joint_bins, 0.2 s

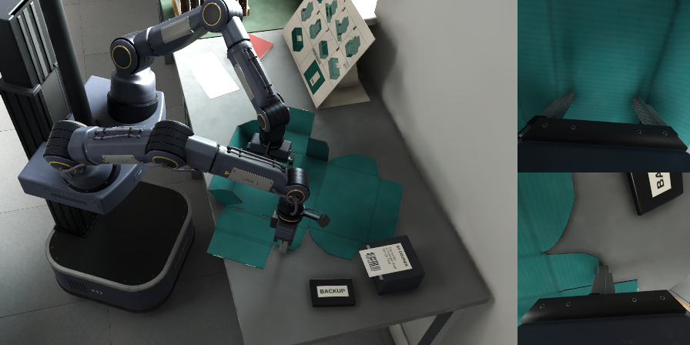R joints -4 64 -2 48 -30 73 15, 654 -223 764, 0 -18 -98, -2 -98 18, 0. L joints -12 57 16 75 -37 63 -48, 545 24 765, 0 0 -100, -100 1 0, 110. Torso joints 389. Base. Camera 747 -1004 2037, -14 62 -78, 96 27 4

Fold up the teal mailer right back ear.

127 127 128 126 128 131 127 3 128 128 128 128 128 128 128 254 128 128 128 128
